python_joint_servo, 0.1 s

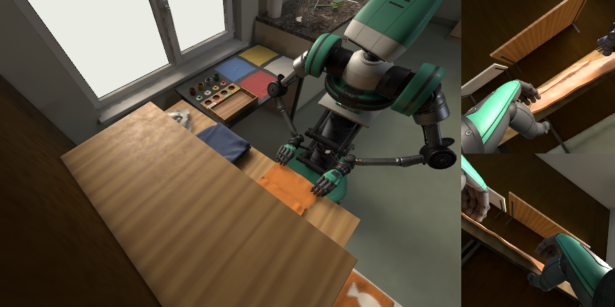R joints 22 40 -78 96 -97 -73 128, 444 -86 -2, 93 14 -34, 34 5 94, 44, tips 15 17 124, 21 76 125, 4 76 125, -12 76 122, -27 79 109. L joints 12 47 -58 114 -68 -50 108, 464 112 -1, 72 -15 -68, -68 6 -73, 52, tips 15 -13 124, 21 -80 125, 4 -80 125, -13 -81 121, -28 -82 109. Torso joints 224. Base. Camera 1033 156 949, -39 -43 -81, -68 73 -6
right.servo_j([0.385, 0.691, -1.357, 1.676, -1.688, -1.276, 2.228])
right.gripper.move(0.044)
right.move_thumb(0.015, 0.017, 0.124)
right.move_index(0.021, 0.076, 0.125)
right.move_middle(0.004, 0.076, 0.125)
right.move_ring(-0.012, 0.076, 0.122)
right.move_little(-0.027, 0.079, 0.109)
left.servo_j([0.214, 0.827, -1.011, 1.990, -1.179, -0.864, 1.885])
left.gripper.move(0.052)
left.move_thumb(0.015, -0.013, 0.124)
left.move_index(0.021, -0.080, 0.125)
left.move_middle(0.004, -0.080, 0.125)
left.move_ring(-0.013, -0.081, 0.121)
left.move_little(-0.028, -0.082, 0.109)
torso.move(0.224)
base.move(0.000, 0.000, 0.000)

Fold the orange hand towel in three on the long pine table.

right.servo_j([0.397, 0.669, -1.355, 1.631, -1.693, -1.271, 2.250])
right.gripper.move(0.043)
right.move_ring(-0.012, 0.077, 0.122)
left.servo_j([0.219, 0.812, -1.010, 1.973, -1.168, -0.865, 1.874])
left.move_little(-0.028, -0.083, 0.109)
